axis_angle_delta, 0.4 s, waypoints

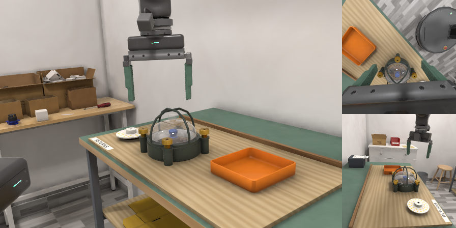R 535 42 179, 0 -1 -100, -100 -1 0, 110. Camera 616 -608 298, -9 97 -24, 100 8 -5

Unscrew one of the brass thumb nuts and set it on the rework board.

position: 0.8 2.4 -0.2; rotation: 0.00 0.00 -1.00 7.7
